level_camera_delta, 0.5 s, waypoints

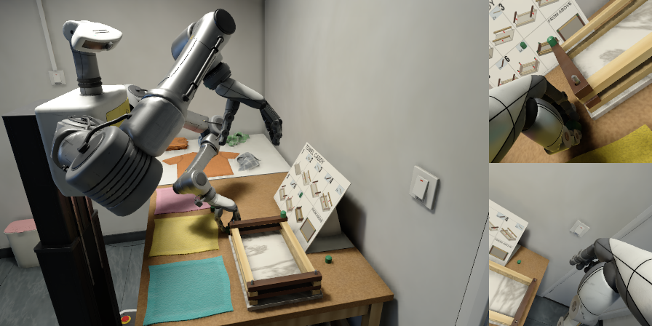R 3 256 751, 0 100 0, 100 0 4, 104, tips 9 -10 133, 25 112 135, 7 113 135, -11 113 131. L -84 743 1109, 0 100 0, -98 0 -18, 14, tips 16 -36 134, 25 -65 135, 6 -68 135, -11 -63 132. Base. Camera 771, -1 39 92, 100 2 0

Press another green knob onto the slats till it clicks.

R500500500 L499442500500500500486t500491497i499505498m500503498r500500500
